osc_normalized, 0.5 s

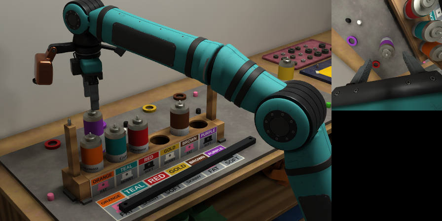R 852 6 182, 0 0 -100, -79 61 0, 77. Base. Camera 29 897 738, 49 -75 -44, -84 -55 -1

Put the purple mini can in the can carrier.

[0.005, 0.005, -0.281, 0.000, 0.000, 0.000, -0.40, 0.000, 0.000, 0.000]
